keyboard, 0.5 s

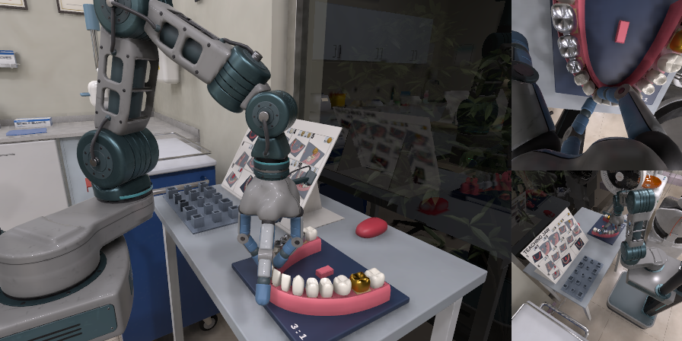R 26 317 484, 0 100 0, -13 0 -99, 160, tips 0 -126 136, 14 0 159, 0 125 137, -14 0 159. Base. Camera 383, 0 30 96, 100 0 0

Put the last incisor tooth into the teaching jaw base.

> f9
